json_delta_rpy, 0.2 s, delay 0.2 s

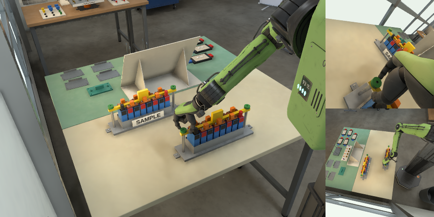R 264 -456 133, -2 0 -100, 75 -66 -2, 20, tips 15 22 124, 15 72 125, 7 43 74, -10 40 66. Base. Camera 426 386 879, -8 -80 -60, -99 13 -4

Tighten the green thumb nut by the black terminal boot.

{"arm": {"position": {"x": 0.6, "y": 0.1, "z": -0.1}, "grip": 0.09, "thumb": {"thumb_x": 0.1, "thumb_y": 2.9, "thumb_z": 0.0}, "index": {"index_x": 0.0, "index_y": -4.4, "index_z": 0.1}}}
